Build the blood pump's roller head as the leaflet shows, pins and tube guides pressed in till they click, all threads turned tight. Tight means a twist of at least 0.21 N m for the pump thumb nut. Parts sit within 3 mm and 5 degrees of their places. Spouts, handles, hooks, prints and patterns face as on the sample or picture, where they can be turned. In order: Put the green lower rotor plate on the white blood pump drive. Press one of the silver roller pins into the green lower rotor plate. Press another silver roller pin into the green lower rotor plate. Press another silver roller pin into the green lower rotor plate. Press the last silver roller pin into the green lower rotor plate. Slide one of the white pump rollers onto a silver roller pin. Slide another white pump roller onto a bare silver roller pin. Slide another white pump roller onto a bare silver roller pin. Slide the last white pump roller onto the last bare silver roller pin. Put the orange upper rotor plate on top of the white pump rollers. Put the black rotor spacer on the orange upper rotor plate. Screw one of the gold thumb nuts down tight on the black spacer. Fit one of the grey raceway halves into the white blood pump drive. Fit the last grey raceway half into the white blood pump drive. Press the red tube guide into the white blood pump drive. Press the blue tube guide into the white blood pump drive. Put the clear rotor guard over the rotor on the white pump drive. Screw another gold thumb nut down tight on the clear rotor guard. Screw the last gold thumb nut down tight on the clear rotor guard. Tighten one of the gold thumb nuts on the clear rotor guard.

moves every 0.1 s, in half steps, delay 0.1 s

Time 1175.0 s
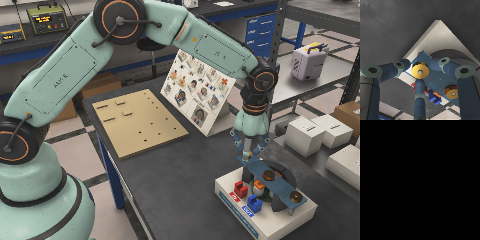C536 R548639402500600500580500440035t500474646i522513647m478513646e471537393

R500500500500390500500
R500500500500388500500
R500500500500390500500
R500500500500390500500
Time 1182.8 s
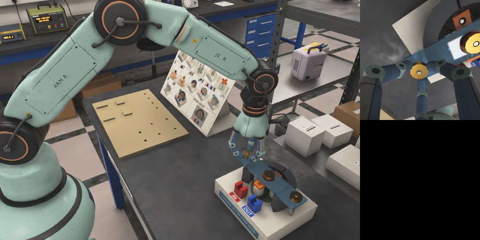C536 R548640402500600501451501413026t500477646i517511646m485514646e471538392

Rt500499500
Rt500501500i500501500
Rt500501500i502501500m497500500
R500498500500474500500t500499500i503501500m496499500
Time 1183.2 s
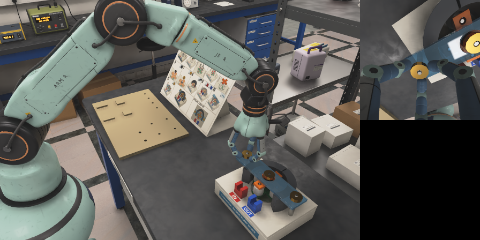C536 R548640402500600501450501413030t500476646i519512646m482514646e472538392

R500496500500434500500
R500496500500408500500m498499501
R500496500500400500500m499500501
R500496500500400500500
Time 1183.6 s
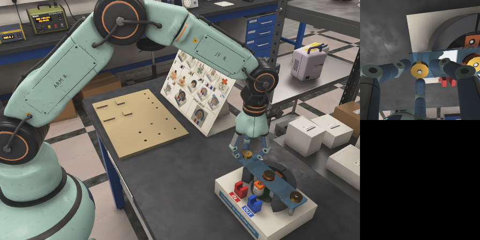C536 R548639402500600500510500400034t500475646i521513646m479513647e471537392

R500494500500402500500
R500494500501400499500t500500501
R500496500501398499500
R500496500500402500500
